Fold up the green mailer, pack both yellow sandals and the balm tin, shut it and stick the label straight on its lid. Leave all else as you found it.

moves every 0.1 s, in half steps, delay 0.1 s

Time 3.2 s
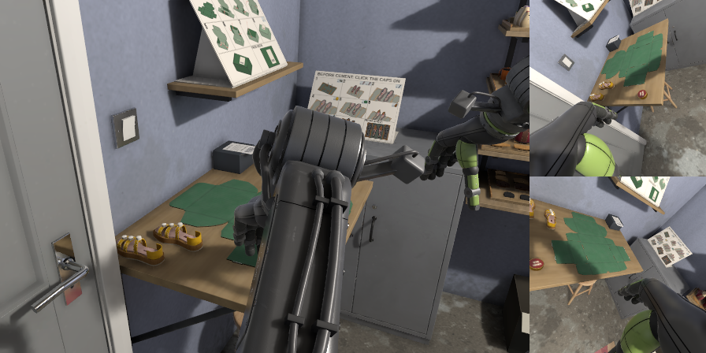C524 R578571412500600501471499596096t515488623i521606624m504606625r487607622l472604602e658539405 L507575354501600500530499405096t515512623i521394624m504394625r487393622l472396602e501561264

B555473554
B550475550
B545478544
B538481537
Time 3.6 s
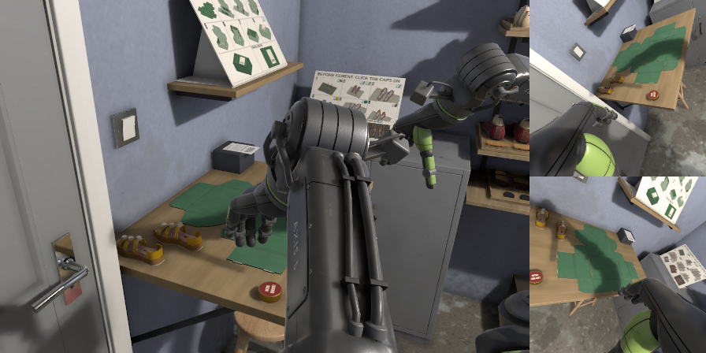C524 R566571430500600500456500590096t515488623i521606624m504606625r487607622l472604602e646539437 L505575361501600500544499410096t515512623i521394624m504394625r487393622l472396602e514561271

B531484531
B523488523
B515492515
B507496507
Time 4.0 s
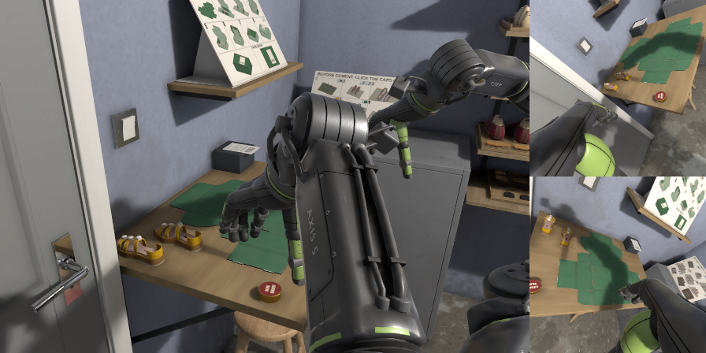C524 R558571438500600500449500586096t515488623i521606624m504606625r487607622l472604602e636539454 L504575364501600500552499415096t515512623i521394624m504394625r487393622l472396602e522561276

B503496505
B505491509
B511482517
B516474525
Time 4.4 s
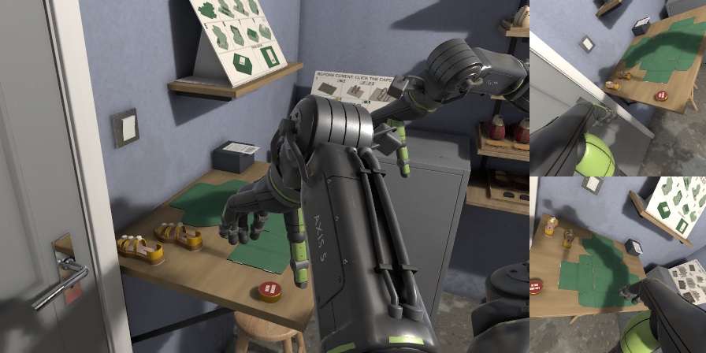C524 R557570438500600501447499585096t515488623i521606624m504606625r487607622l472604602e635539458 L504575362501600501554500416096t515512623i521394624m504394625r487393622l472396602e524561277

B521467533
B526460539
B530455545
B532451550
